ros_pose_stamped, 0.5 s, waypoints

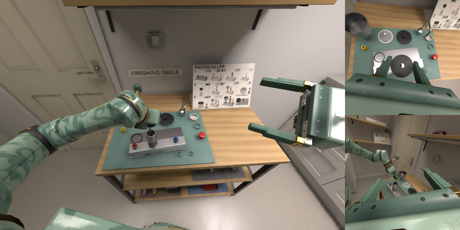R 377 -134 445, 30 95 -7, 89 -25 39, 110. L 453 173 248, 60 1 -80, 3 -100 0, 56. Base. Camera 128 17 626, 69 14 -71, 20 -98 0
right_pose: {position: {x: 0.3767, y: -0.1335, z: 0.4451}, orientation: {x: -0.493, y: -0.542, z: -0.617, w: 0.287}}
right_gripper: {position: 0.1100}
left_pose: {position: {x: 0.4531, y: 0.1733, z: 0.2477}, orientation: {x: -0.949, y: -0.013, z: -0.315, w: 0.002}}
left_gripper: {position: 0.0556}
base: {forward: 0.0000, left: 0.0000, turn_left: 0.000}

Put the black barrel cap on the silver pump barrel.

right_pose: {position: {x: 0.3770, y: -0.1340, z: 0.4449}, orientation: {x: -0.493, y: -0.542, z: -0.617, w: 0.287}}
left_pose: {position: {x: 0.4519, y: 0.1835, z: 0.2465}, orientation: {x: -0.950, y: -0.027, z: -0.311, w: 0.009}}
left_gripper: {position: 0.0459}
